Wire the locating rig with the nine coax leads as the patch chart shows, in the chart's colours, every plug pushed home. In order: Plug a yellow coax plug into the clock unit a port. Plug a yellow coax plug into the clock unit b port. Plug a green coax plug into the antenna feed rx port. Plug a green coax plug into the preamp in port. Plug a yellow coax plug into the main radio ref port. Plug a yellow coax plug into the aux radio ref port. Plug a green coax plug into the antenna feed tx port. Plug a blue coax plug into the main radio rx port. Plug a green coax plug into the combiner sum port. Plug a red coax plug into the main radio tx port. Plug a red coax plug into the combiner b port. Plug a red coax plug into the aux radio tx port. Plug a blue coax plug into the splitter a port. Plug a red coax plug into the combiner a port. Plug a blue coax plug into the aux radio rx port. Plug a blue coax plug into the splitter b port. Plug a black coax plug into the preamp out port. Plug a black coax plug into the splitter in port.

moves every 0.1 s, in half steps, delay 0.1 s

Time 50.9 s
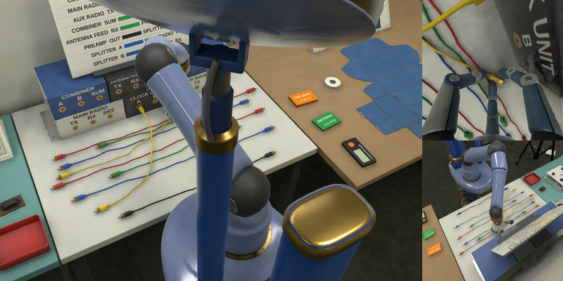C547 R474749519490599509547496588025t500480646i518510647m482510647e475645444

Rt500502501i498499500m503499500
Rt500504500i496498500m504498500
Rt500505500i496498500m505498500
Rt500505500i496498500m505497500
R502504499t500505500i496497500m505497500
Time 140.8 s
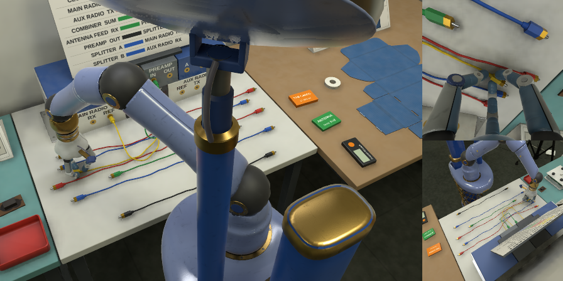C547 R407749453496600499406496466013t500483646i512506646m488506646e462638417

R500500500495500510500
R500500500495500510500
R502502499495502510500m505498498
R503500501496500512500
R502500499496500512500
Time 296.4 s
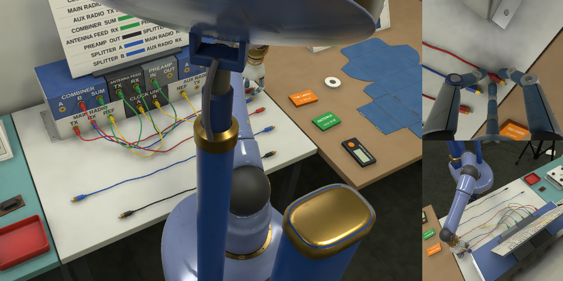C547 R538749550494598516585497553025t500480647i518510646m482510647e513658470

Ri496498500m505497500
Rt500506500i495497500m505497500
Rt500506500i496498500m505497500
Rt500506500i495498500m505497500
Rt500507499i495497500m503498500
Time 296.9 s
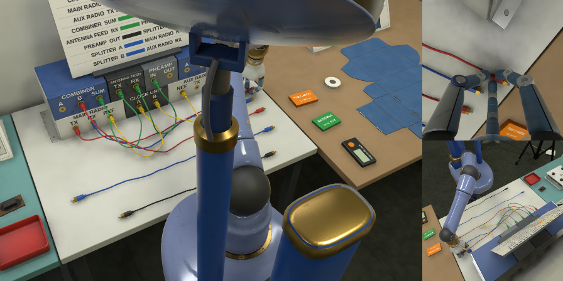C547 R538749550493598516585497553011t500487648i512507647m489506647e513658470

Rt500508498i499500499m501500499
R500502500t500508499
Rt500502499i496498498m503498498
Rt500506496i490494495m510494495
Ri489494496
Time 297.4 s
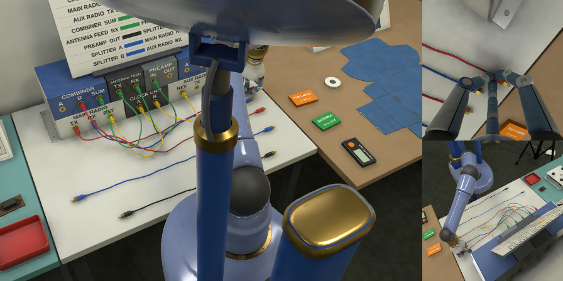C547 R538749550493598516585497553006t500493648i512507647m489506647e513658470

R500504500m510495496
Rt500505498i489495495m511495495
Rt500505497i488495494m512495494
R500504500501500497500t500506497i487494493m513494493
R499502498504500494500t500507496i486494492m514494492e481498496
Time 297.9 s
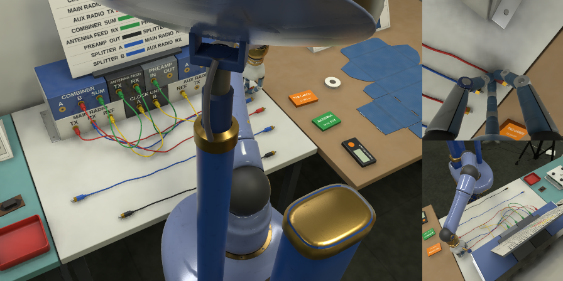C547 R538749550494598517585496553002t500495646i511504647m491504647e513658470

R497502499504500494500t500508495i485494491m515493491
R497500499505500492500t500509495i484493491m516493491
R497500499505500492500i483493490m517492490
R499498498505500492500m516493490
R500498500505500492500t500507496i486494492m514494492
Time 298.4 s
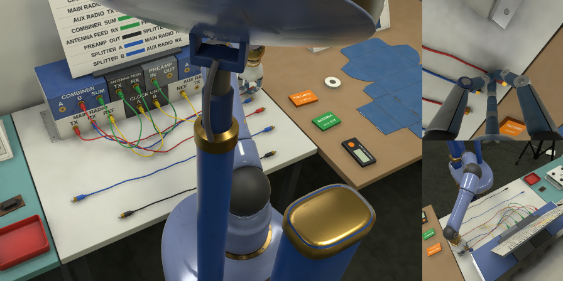C547 R538749550500598521584489553001t500495645i511504647m491504647e508657468

R500496500505500492500
R498496501505500492500
R500498500505500492500
R500498500
hold
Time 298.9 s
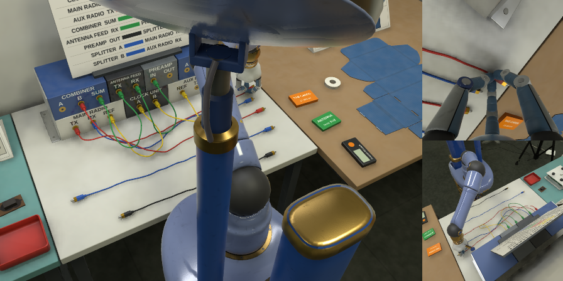C547 R538748550507596526583480552002t500495645i511504647m490503647e504655466

R500496500
R500494500
R500490500
R500488500
R500490500
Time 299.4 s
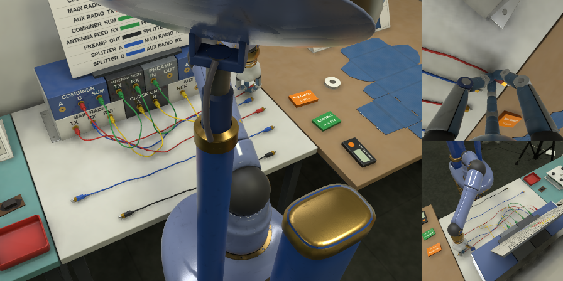C547 R538747550507596526583480552002t500495645i511504647m490503647e503654466

R500496500
hold
hold
R499484498499498498500
R496468495499492498500
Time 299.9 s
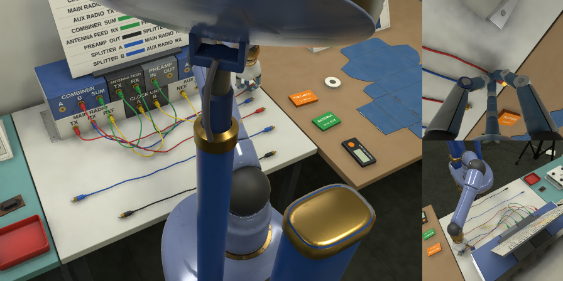C547 R538746550508596526583480552002t500495645i511504647m490503647e503654466

R490462487497480499500
R483466479496468500500
R474478472496464500500i485494492
R467490466495462498500t500509495i484493490m516493490
R464498463495462498500t500510494i482492489m518492489
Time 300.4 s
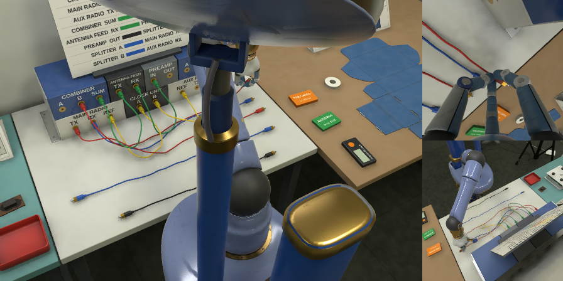C547 R532738544502597525564480574001t500495645i510504647m490503647e503643460

R462500463495462498500t500511494i481492489
R462500463495462498500e490476480
R461500466495462498500
R460500468495462498500
R460498468495464498500
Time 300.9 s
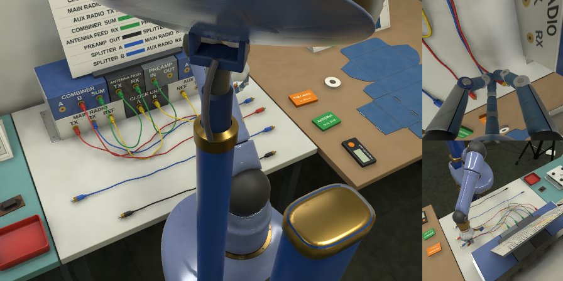C547 R522738535497598521537481591001t500496646i510503647m491503647e501638455

R459498471496464495500
R454500475497462497500
R453500479497462497500
R453500484497462497500
R451500491498462494500
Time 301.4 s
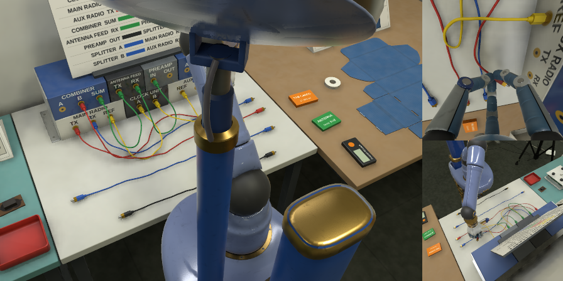C547 R509738527494598517498483598001t500496645i510503647m490504647e499632450

R451500500498464494500t500508495i484493490m516493490
R452504510499464496500t500507496i486495492m514494492
R458510519499462496500
R470518522499464496500
R479526523499470498500
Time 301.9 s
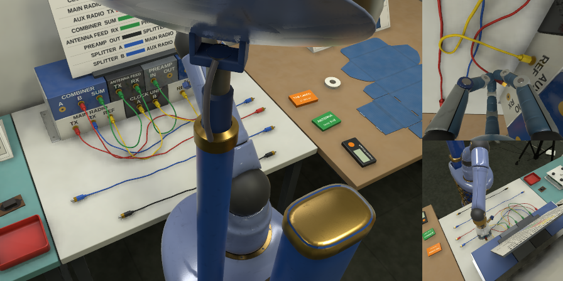C547 R498740530493599513464485592001t500495646i510503647m490504647e497636452

R486526518499476498500
R490520513501480497500
R494510507
hold
R501500502501500502500
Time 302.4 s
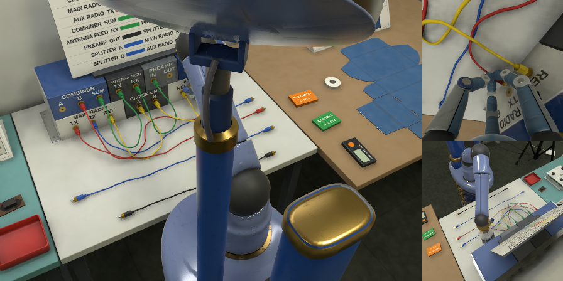C547 R495744533493599513451486586001t500495646i510503647m490503647e497641456

hold
hold
hold
hold
R510500509499500498500e495510504
R517502517499502498500
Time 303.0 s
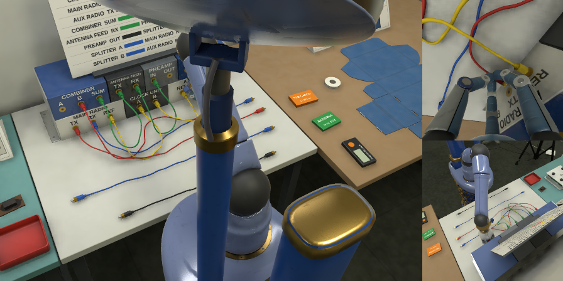C547 R495744533492599513451485586001t500495646i510503647m490503647e498641456

R514502518
R508502514
R499500509
R497500508
R497500508
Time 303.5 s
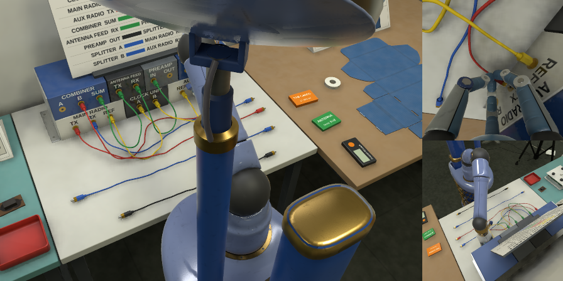C547 R497745537493599512452486586001t500495646i510503647m490503647e498644458

R498498505
R498494505t500507496
R498492505503500501500t500508495i485494491m515494491
R498492505505500502500t500510494i483494490m517493490
R498492505t500511493i481493489m518493489
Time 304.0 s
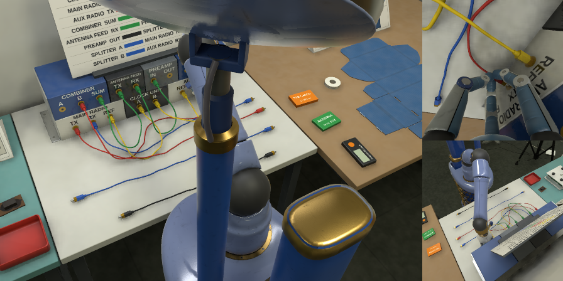C547 R497744538493599513452485586002t500494646i511502647m491502647e498645459

Rt500512493
R497494503503500501500
hold
hold
R497494508505500502500
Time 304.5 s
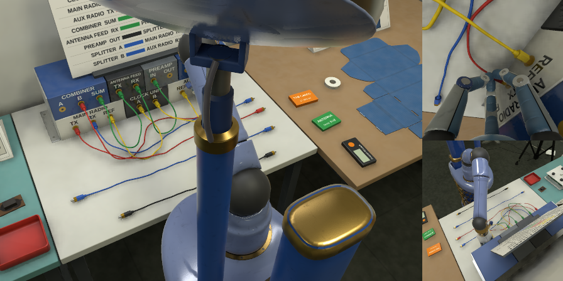C547 R497744538493599514452484586002t500494646i511501647m491501647e498644458

R494492511508500503500t500511494i483495490m517494490
R492490512508500505500
R491490514508498505500t500511494i483496491m516496491
R491488516508498505500i483497491
R491490516510500505500t500513493i484499492
